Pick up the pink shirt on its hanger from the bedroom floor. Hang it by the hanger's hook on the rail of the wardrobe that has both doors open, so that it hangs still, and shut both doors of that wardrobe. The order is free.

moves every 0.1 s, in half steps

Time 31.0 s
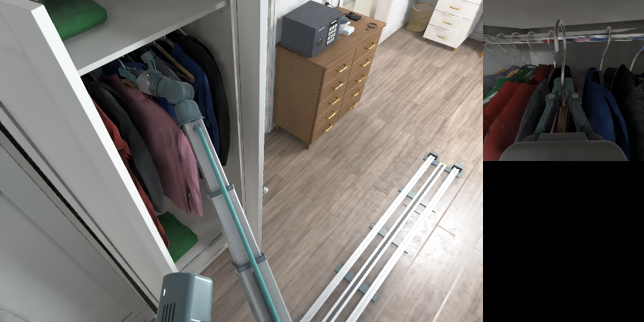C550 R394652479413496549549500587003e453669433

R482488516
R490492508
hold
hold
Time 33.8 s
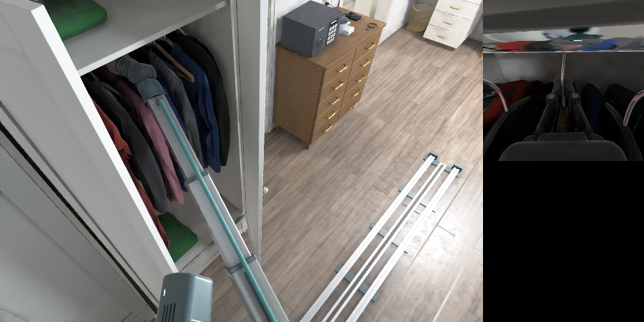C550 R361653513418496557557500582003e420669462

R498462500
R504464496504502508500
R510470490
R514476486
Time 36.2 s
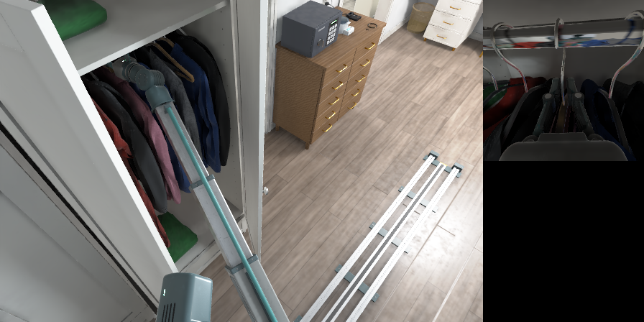C550 R371653504418494557557500582017e428669453

R550492465
R561490455
R567492449
R573494441
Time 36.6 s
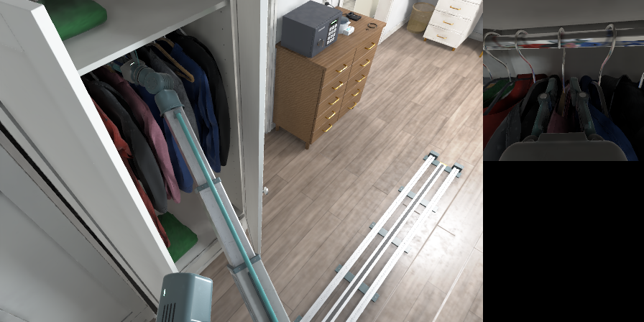C550 R381652496418494557557500582023e436669446

R581494431
R587496425
R589500419
R591500413
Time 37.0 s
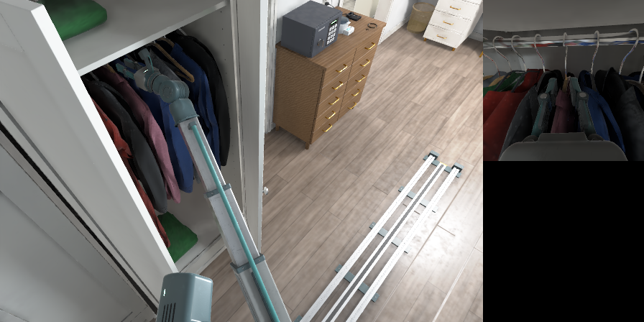C550 R395651483418494557557500582023e449669435

R593500411
R593500411
R591500411
R591500411
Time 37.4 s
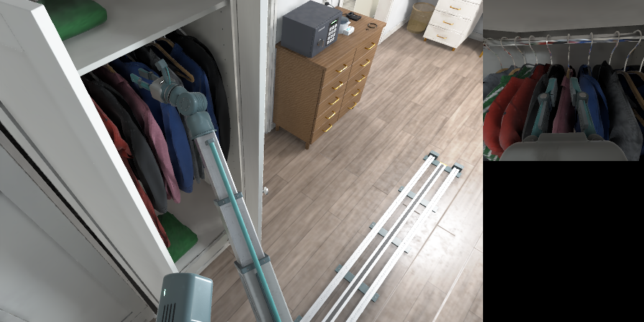C550 R411651468418494557558500582023e464670420

R593500411
R589500413
R579500423
R561500439
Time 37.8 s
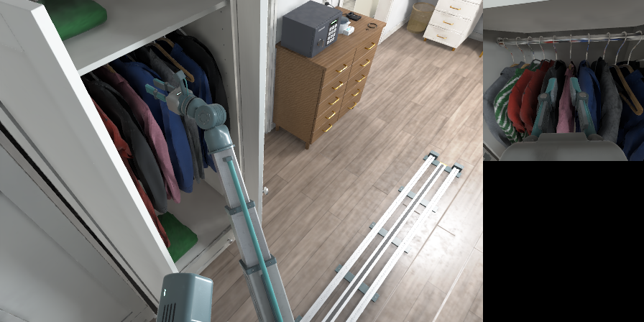C550 R425651454418494557558500582023e477672406

R538500463
R518500484
hold
hold
hold
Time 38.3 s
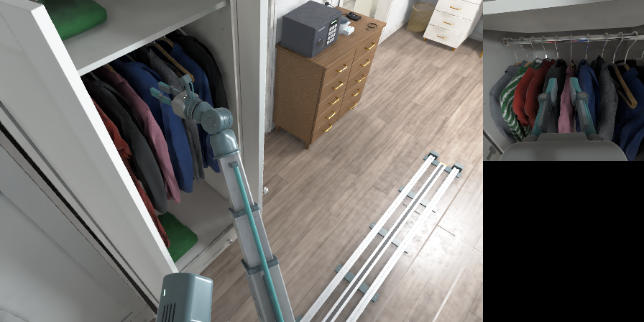C550 R429651451418494557557500582023e482672401

hold
R526510482502500504477
R554520463504498508500
R585532441508498514500
R603538433510498516500
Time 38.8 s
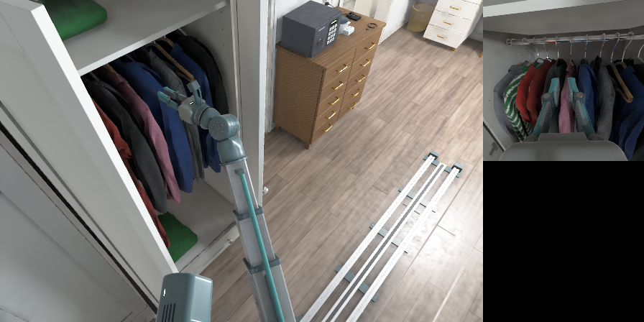C550 R436654446418490557557500582009e488677397

R609544427510500518500
R613544426510500518500
R615542426510500518500
R617540430510500518500
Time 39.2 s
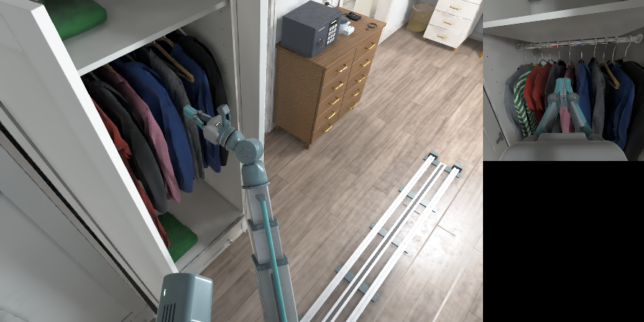C550 R455661434420478555557501582000e504691385

R621540432508502518500
R623538434508502518500
R625536440506504516500
R627532446506504514500
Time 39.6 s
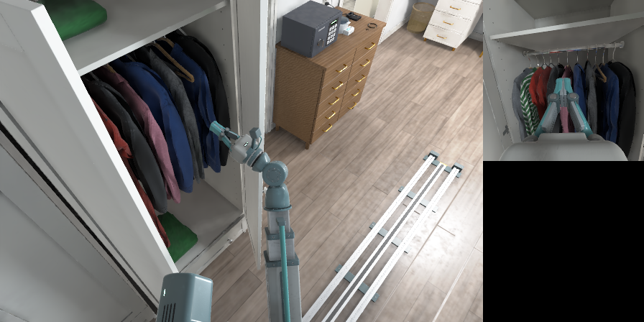C550 R475667422423468555557503582000e520703373

R631528454504506512500
R635526462504508512500
R640524476502510510500
R640524490500510510500
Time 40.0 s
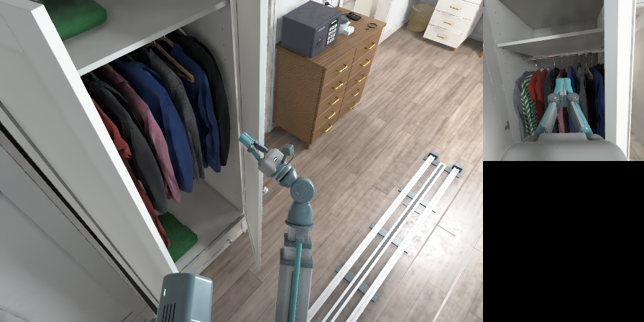C550 R498672415428461557560505580000e536712365

R638524516498512508500
R629526542494514508500
R609526579492516504500
R583528607490516502500
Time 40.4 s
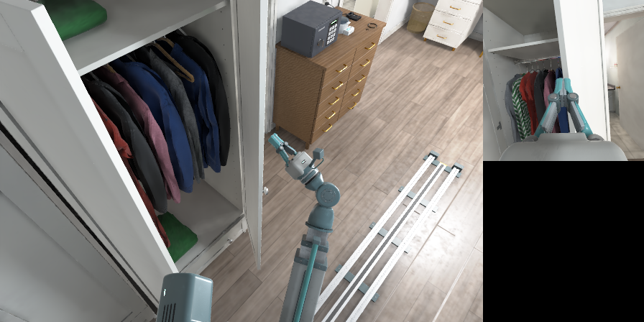C550 R519676420434459563566509575000e550716366

R554528629488514498500
R522528636486512496500
R478524622488504494500
R439522601490496492500
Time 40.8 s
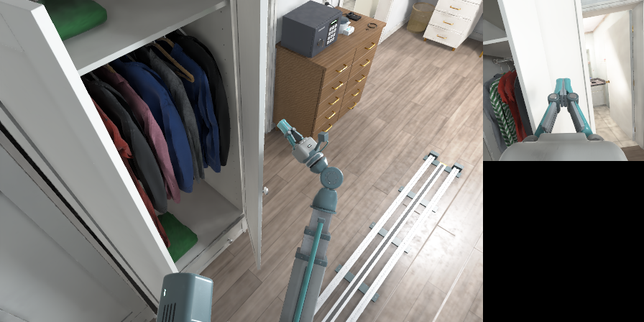C550 R525681441438465570570513570000e554716382

R417514559494490492500
R410506521498486492500
R400500493500484492500
R386500484502480492500
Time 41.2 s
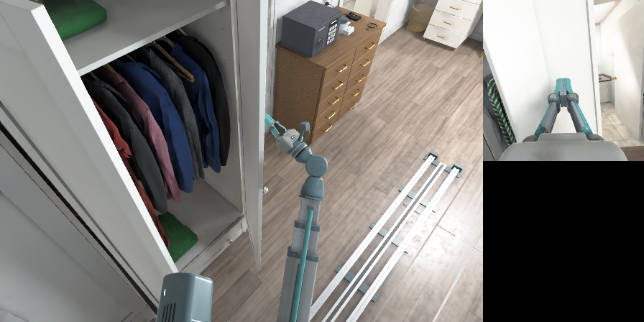C550 R511683448431469566566512574000e545714391

R370500488500480492500
R354500494500480492500
R356500506500482494500
R358498516500484494500
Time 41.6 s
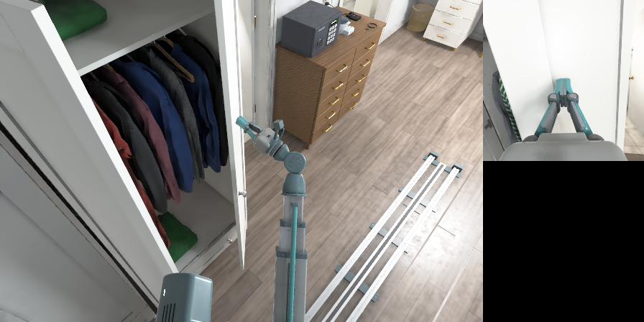C550 R488683447423472558558509581000e531713394

R358500530500486494500
R360498538500488494500
R365500550498492494500
R371500560498494494500
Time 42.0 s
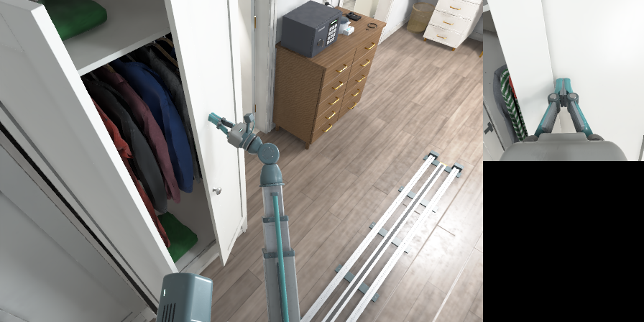C550 R465682452418475552552507585000e513711402

R381500568498496494500
R393500571498498494500
R417500561
R441500547
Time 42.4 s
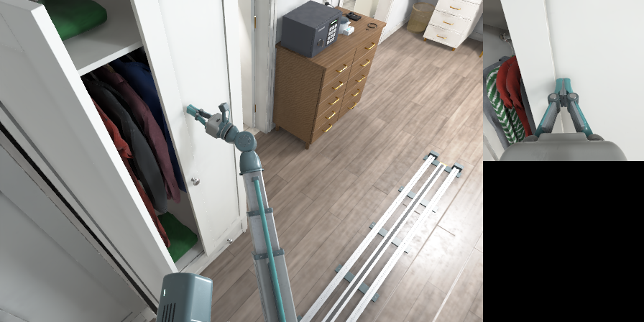C550 R446682464417478551551507586000e498708414

R468500526
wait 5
R500500502
hold
hold
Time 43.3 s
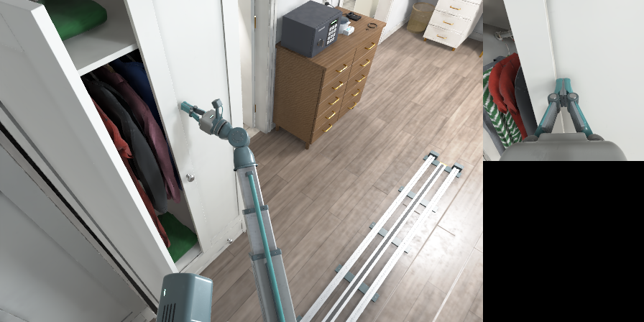C550 R442682467417478551551507586000e494708417

R508500472500496500500
R515498438502492500500
R523496396504488500500
R526496378506484502500
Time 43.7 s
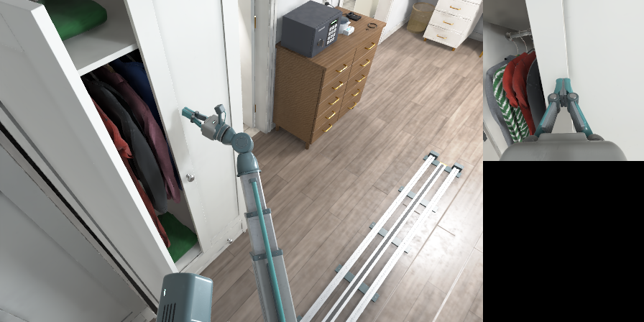C550 R445682456415478547547506588000e497708411

R524498384504484502500
R521498406504486502500
R511498442
R506500472
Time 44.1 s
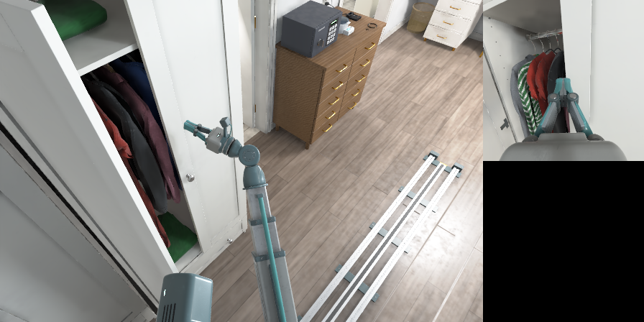C550 R448682441412476540541504591000e502710399

hold
hold
hold
hold
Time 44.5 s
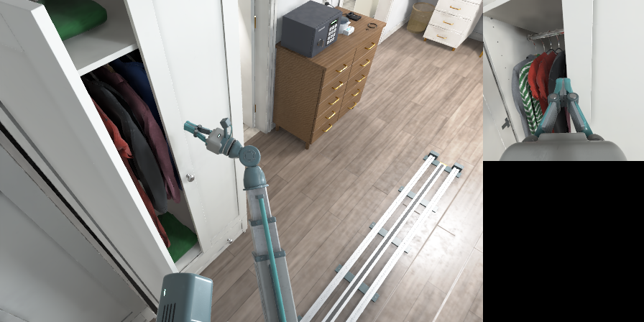C550 R448682441412476540540504591000e502710398

B503498503
B509494514
R500500502 B517487529
B526480545
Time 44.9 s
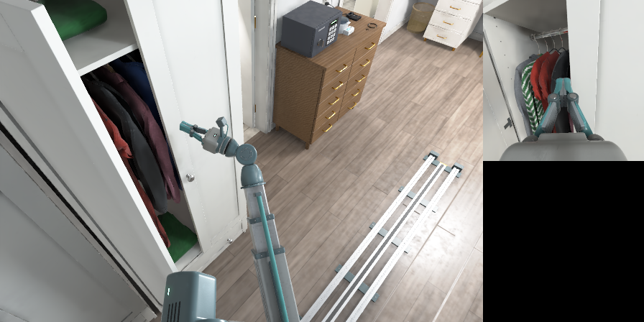C550 R443682441410476535535504593000e501710400

B534473557
B538467567
B540461573
B540458577
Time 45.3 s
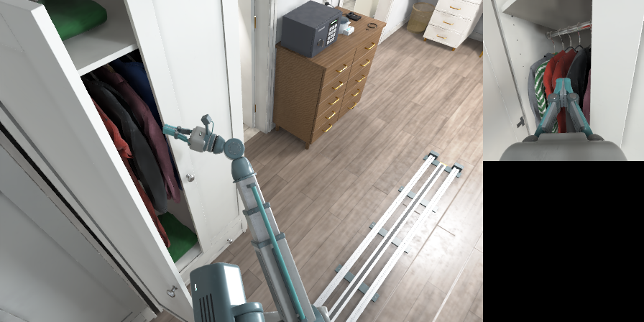C550 R429681437405476517517504598000e493710408

B538457576
B533458571
B526461563
B520467553
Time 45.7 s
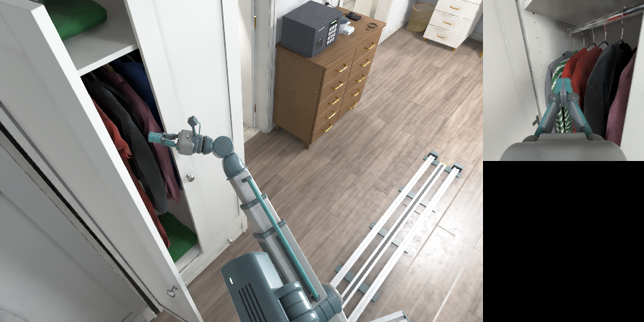C550 R419681428403476498497504600000e487710412

B514475540
B508484524
hold
hold
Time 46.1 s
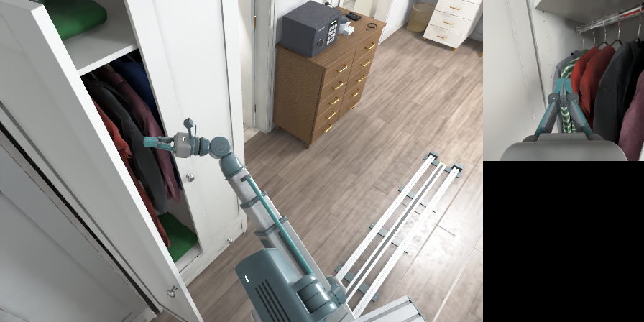C550 R417682424403476492491504600000e485710413

hold
hold
hold
hold
hold
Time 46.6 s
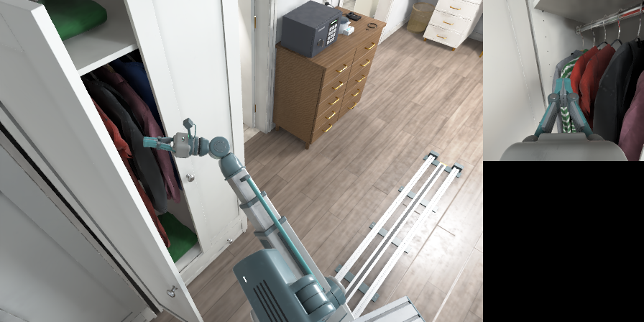C550 R417682424403476493491504600000e485710413

R508488484498508508500
R517478468496516516500
R528466447493524526500
R536460437492528532500
